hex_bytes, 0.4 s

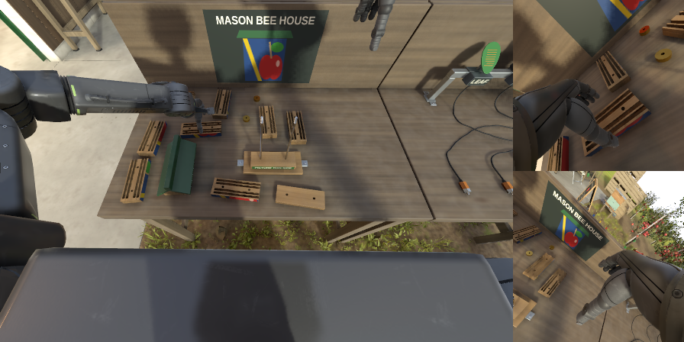R 199 176 386, 0 100 0, 1 0 100, 81, tips 13 -10 103, 18 89 104, 3 90 105, -11 90 102, -24 88 86. L -197 509 477, -1 100 0, 7 0 -100, 73, tips 13 4 104, 18 -82 105, 3 -82 105, -10 -83 102, -24 -83 89. Base. Camera 565, 0 88 47, 100 0 0

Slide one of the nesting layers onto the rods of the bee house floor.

7008FF8748028006C50008008008008008008008008008008008008008008008007FC7F6953800800800176800800800800800800800800800800800800800800800800800800
